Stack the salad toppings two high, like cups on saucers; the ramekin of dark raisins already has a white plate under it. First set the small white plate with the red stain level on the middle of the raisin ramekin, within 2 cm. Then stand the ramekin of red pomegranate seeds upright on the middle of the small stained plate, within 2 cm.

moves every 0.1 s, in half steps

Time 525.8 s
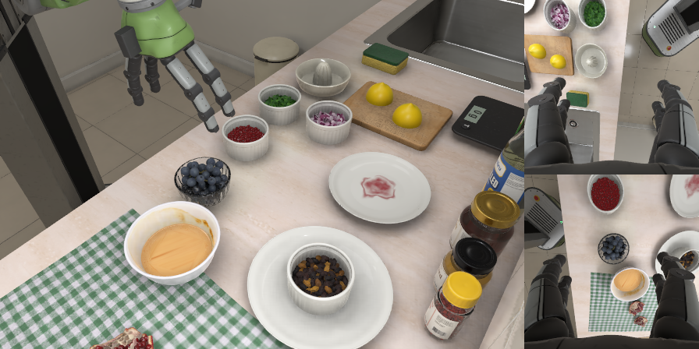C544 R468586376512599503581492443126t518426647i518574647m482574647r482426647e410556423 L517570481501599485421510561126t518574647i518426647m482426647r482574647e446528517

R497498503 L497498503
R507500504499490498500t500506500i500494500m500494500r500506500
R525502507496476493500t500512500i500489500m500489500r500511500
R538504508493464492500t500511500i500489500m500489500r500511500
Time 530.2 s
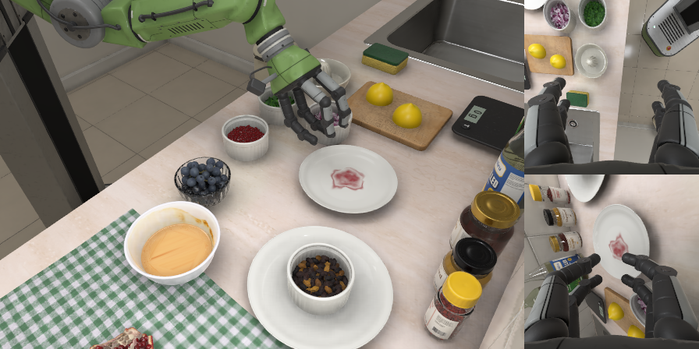C544 R523611392550570450450571550030t518477646i518523646m482523646r482477647e417577438 L517570481501599485421510561126t518574647i518426647m482426647r482574647e446527517

R464516533500522500500
R480532518500512500500
R493540506
R499538502
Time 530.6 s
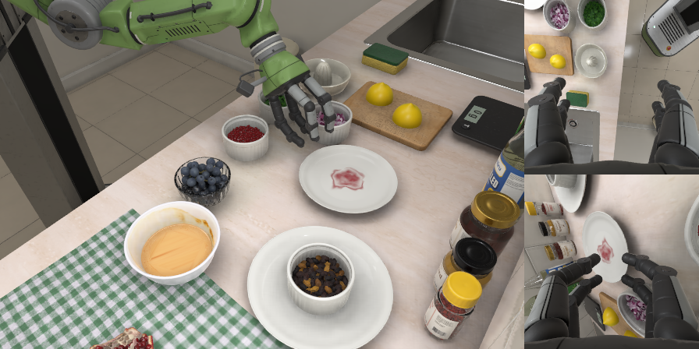C544 R519617395546570446455571554030t518477646i518523646m482523646r482477647e414580440 L517570481501599485421510561126t518574647i518426647m482426647r482574647e446527517

R500534500
R501532498
R503526495
R503522495
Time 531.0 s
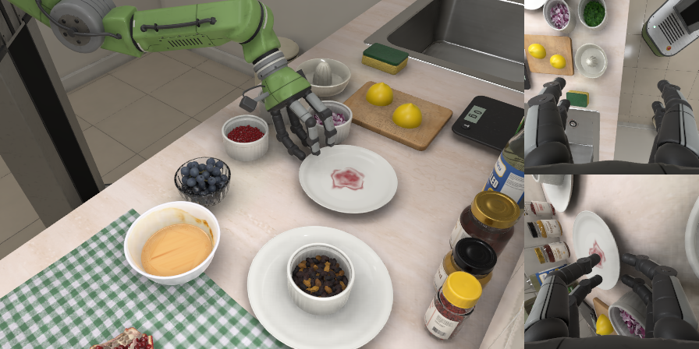C544 R520624394546570446455571554030t518477646i518523646m482523646r482477647e415581440 L517570481501599485421510561126t518574647i518426647m482426647r482574647e446528517

R507512494
R506506492
R505500490
R506498492t500503500i500498500m500498500r500503500
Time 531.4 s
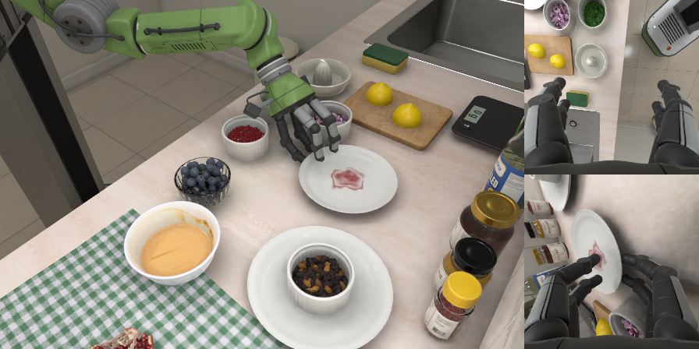C544 R522625392546570446455571554030t518477646i518523646m482523646r482477647e416581439 L517570481501599485421510561126t518574647i518426647m482426647r482574647e446528517

R501500498t500503499i500495499m500495499r500506498
Rt500509497i500487496m500487496r500514495
R495502504t500516494i500476490m500476490r500524490e502494501
R495500506t500514494i500478490m500478490
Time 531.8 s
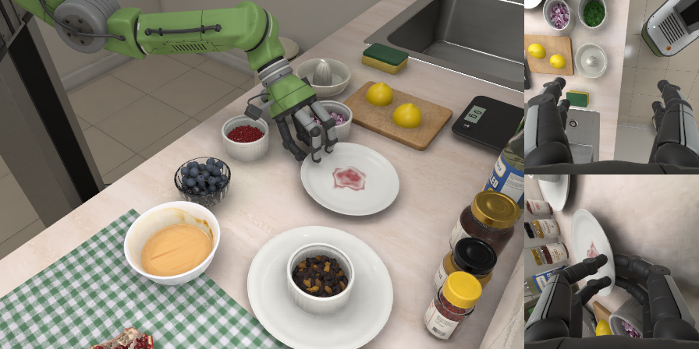C544 R522626391546570446455571554000t518490642i518507641m482508641r482493641e417581439 L517570481501599485421510561126t518574647i518426647m482426647r482574647e446527517

R493502506t500514494i500479489m500479489r500520490
R493502506t500512494i500482490m500479488r500521488
R495502506
R495500506i500482490
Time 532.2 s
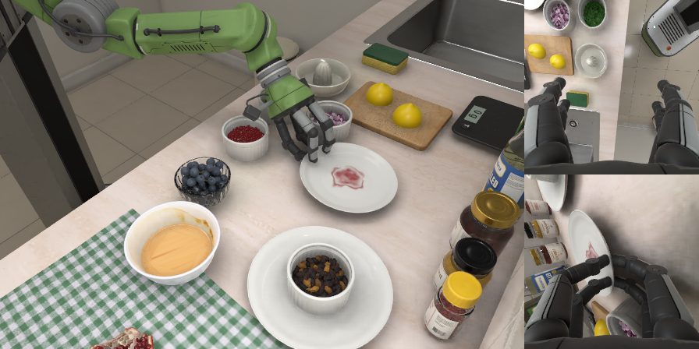C544 R522627392546570446455571554000t518492642i518505641m482507641r482494641e416581439 L517570481501599485421510561126t518574647i518426647m482426647r482574647e446527517

R495500504
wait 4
R497496503
R495496504
hold
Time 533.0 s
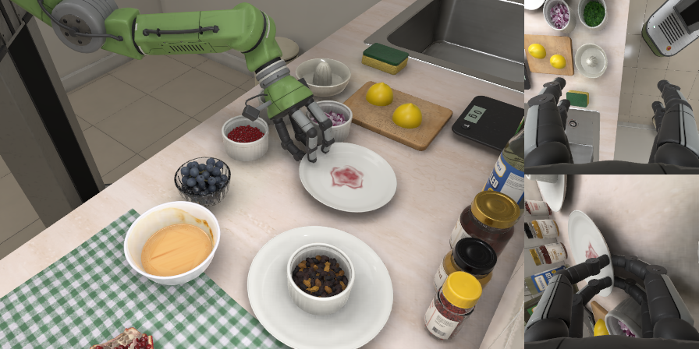C544 R521627392547570446455571554000t518491642i518505641m482507641r482494641e415581440 L517570481501599485421510561126t518574647i518426647m482426647r482574647e446527517

R497496503
hold
hold
R497480503493500498500
R496462501488500493500
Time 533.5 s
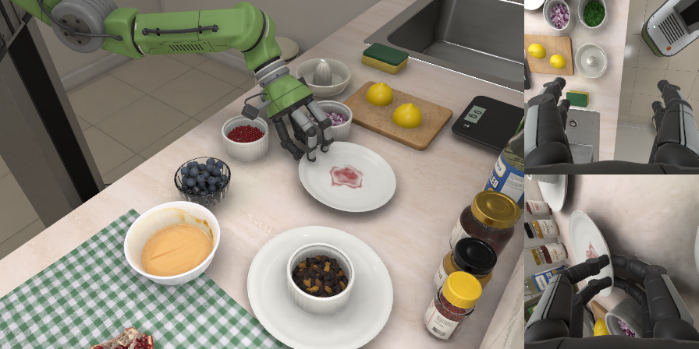C544 R521626393547569445455572553000t518491642i518505641m482507641r482494641e415581440 L517570481501599485421510561126t518574647i518426647m482426647r482574647e446527517

R496450501479500485500
R495448497473502479500
R494450493470506475500t500512493i500483490m500481489r500522487
R494450485470510475500
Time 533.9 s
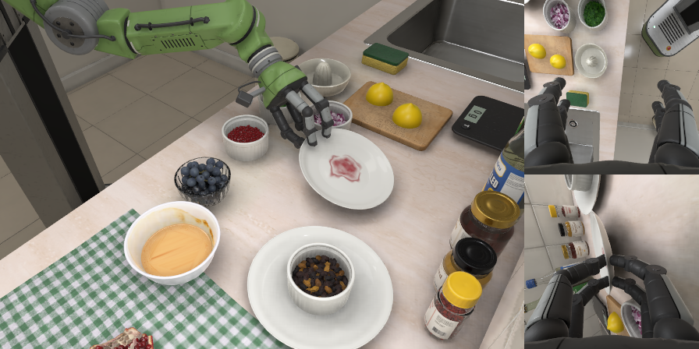C544 R521616391554553434466585541000t518490643i518505641m482506641r482493642e410583442 L517570481501599485421510561126t518574647i518426647m482426647r482574647e446527517

R487448464476514482500r500523485
R483444440484518488500
R478450417492522494500
R474464403497524497500t500513493i500484491
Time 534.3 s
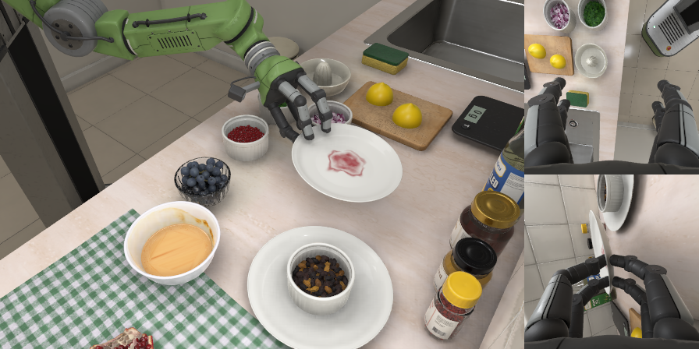C544 R518606380549540423478592534000t518490642i518505641m482506641r482493642e410583441 L517570481501599485421510561126t518574647i518426647m482426647r482574647e446527517

R472476396498522499500
R471486394498520501500
R472496396498520501500
R473502400498518501500m500481490
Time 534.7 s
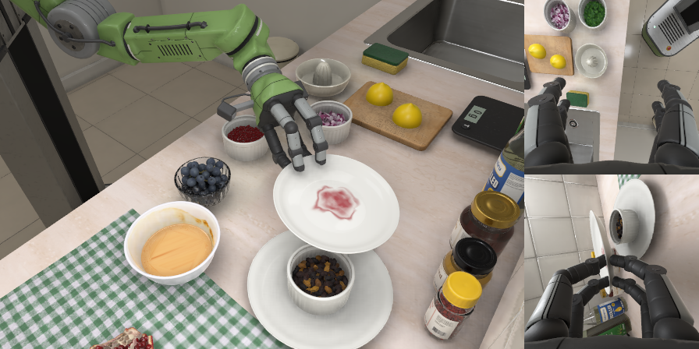C544 R513603357537540416483592536000t518490643i518505641m482506641r482493642e416581435 L517570481501599485421510561126t518574647i518426647m482426647r482574647e446527517

R477510421498516499500
R482516445499512498500
R490512474
R493502492
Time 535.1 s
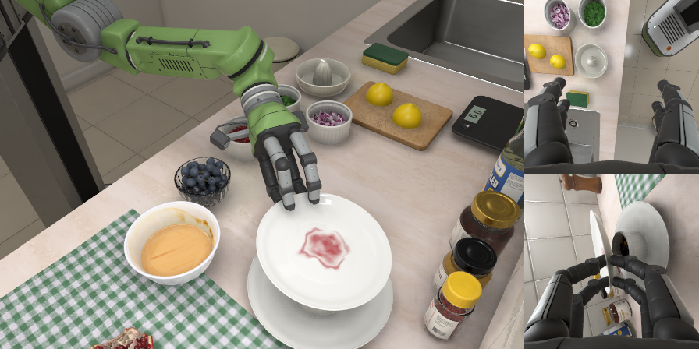C544 R509606344530540413487592538000t518490643i518505641m482507641r482493642e419581430 L518570481501599485421510561126t518574647i518426647m482426647r482574647e446527517

hold
Rt500513492
R497498503
R497512503
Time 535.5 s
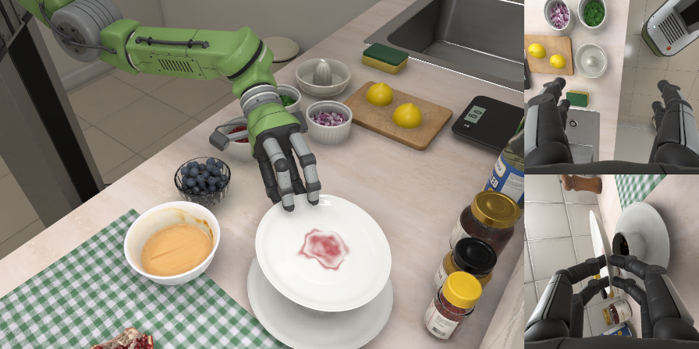C544 R509606344530540413487592538000t518491642i518505641m482506641r482493642e419581430 L517570481501599485421510561126t518574647i518426647m482426647r482574647e446527517

R496524501498500499500r500524485
R494528502496500499500
R494524502
R497518503
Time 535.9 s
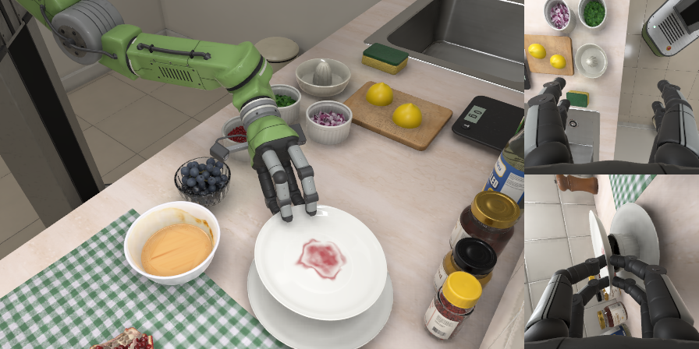C544 R509612344530539413487592536000t518491642i518505641m482507641r482493642e419582430 L518570481501599485421510561126t518574647i518426647m482426647r482574647e446527517

R499512502
R497508503
R497506503t500510495i500488494m500486493r500518489
R497504503500500500500t500503498i500496498m500495498r500507497
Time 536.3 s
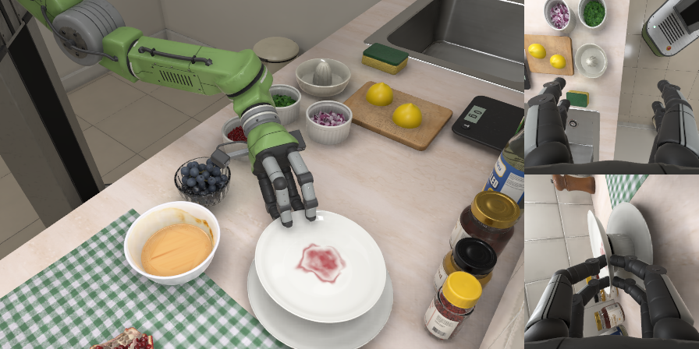C544 R509615344530538413487592536000t518491642i518505641m482506641r482493642e419582430 L517570481501599485421510561126t518574647i518426647m482426647r482574647e446527517

Rt500499500i500501500m500501500r500499500
Rt500498500i500501500r500499500
Rt500498500i500501500m500502500r500499500
Rt500497500i500501499m500502500r500499499
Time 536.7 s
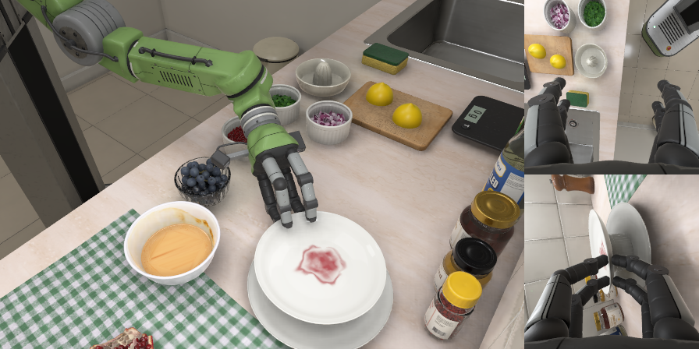C544 R509615344530539413487592536003t518489642i518508641m482508641r482490643e419582430 L517570481501599485421510561126t518574647i518426647m482426647r482574647e446527517

Rt500494501i500507501m500507501r500493500
Rt500492503i500513504m500510504r500490503
Rt500492504i500515505m500511504r500489504
Rt500494503i500509504m500508503r500492503
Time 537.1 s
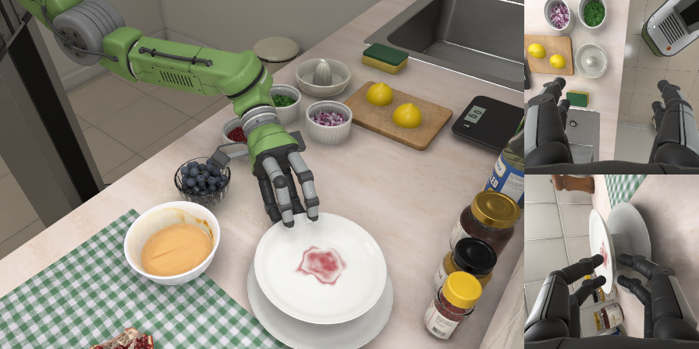C544 R509615344530539413487592536023t518480645i518520645m482518645r482481645e419582430 L517570481501599485421510561126t518574647i518426647m482426647r482574647e446527517

Rm500505501
Rt500498500m500503501
Rm500502501r500498500
Rm500502501
Ri500501500
R497496503
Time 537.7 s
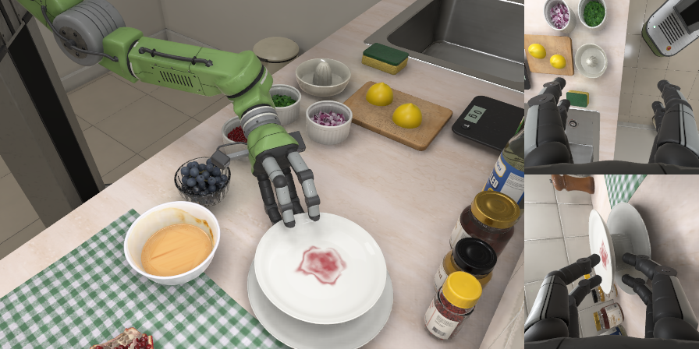C544 R509615344530539413487592536031t518477646i518523647m482524647r482476646e419583430 L517570481501599485421510561126t518574647i518426647m482426647r482574647e446527517

R492492517505500503500
R488486531514500504500
R486472537522500510500
R485462536528496517500
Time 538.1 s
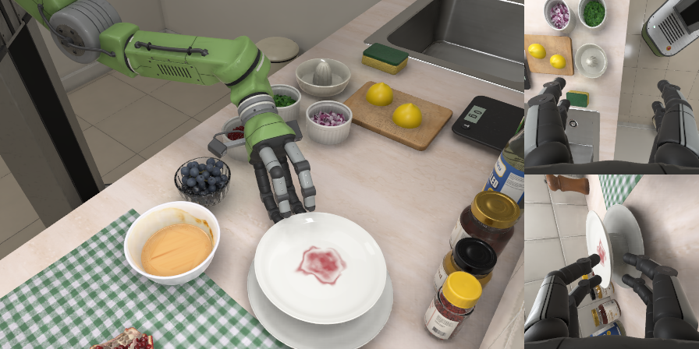C544 R507613349529547416483588544031t518477646i518524647m482524647r482476646e418581432 L517570481501599485421510561126t518574647i518426647m482426647r482574647e446527517

R487458533527490530500
R489460532526482540500t500496501i500503500m500503500r500497501
R488460539525474549500t500491501i500508500m500509500r500491501
R486458546523468552500t500486500i500513500m500514500r500486500
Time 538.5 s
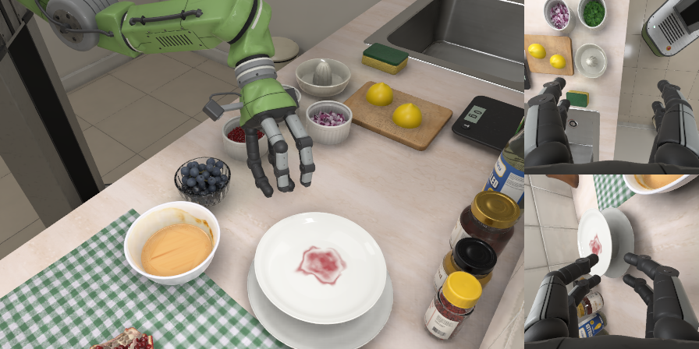C544 R505606356523567430457572555039t518472647i518527647m482527647r482473647e420574431 L517570481501599485421510561126t518574647i518426647m482426647r482574647e446527517

R483464557521462550500t500484500i500516500m500517500r500483500
R479468564520460548500t500483500i500518500m500518500r500482500
R474476576520456546500t500483500i500519500m500518500r500482500
R471484588519454544500t500483499i500518499m500517499r500483499
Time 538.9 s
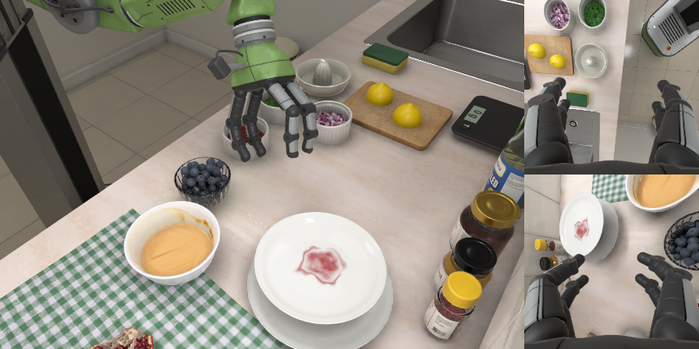C544 R501600369515582445423544545081t518451647i518548647m482548647r482452647e421567431 L517570481501599485421510561126t518574647i518426647m482426647r482574647e446527517

R468498599514454542500
R468504603511454536500
R466516606505456532500
R466524604500458527500i500501500r500499500
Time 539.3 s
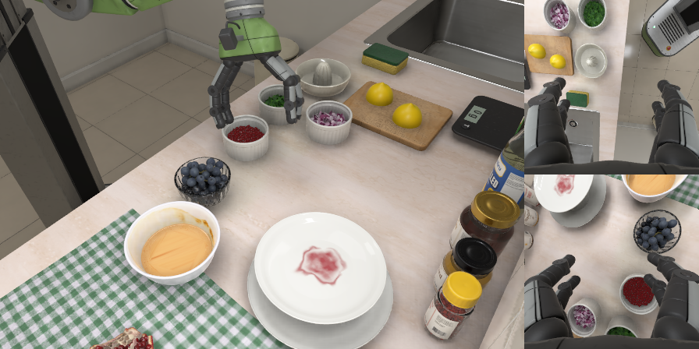C544 R495601390509589455404519519103t518440646i518559646m482559646r482441646e416564437 L517570481501599485421510561126t518574647i518426647m482426647r482574647e446527517

R466536599497460526500
R469542592497462524500
R476546569497470520500
R484544544500478513500
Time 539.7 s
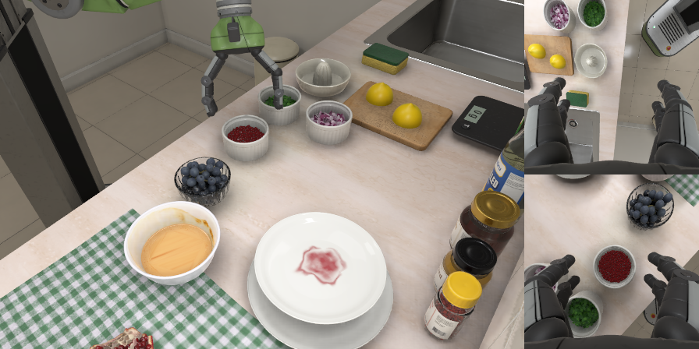C544 R489609408507589454400504493104t518440646i518560646m482559646r482440646e408566443 L517570481501599485421510561126t518574647i518426647m482426647r482574647e446527517

R491528519500488508500
R496510507
hold
hold
